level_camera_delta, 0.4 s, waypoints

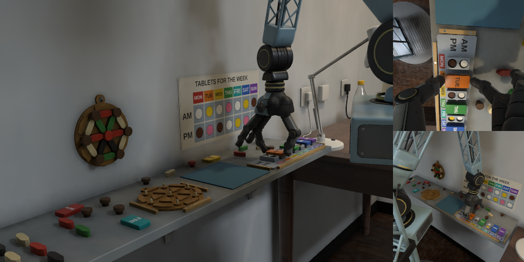R 235 299 1223, 0 100 0, -76 0 65, 57, tips 0 -43 176, 30 115 164, 0 37 178, -30 116 164. Camera 340, -1 19 98, 100 4 0

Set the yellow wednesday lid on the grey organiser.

R500500500500500500515t500494500i500506496m500509500r500506495
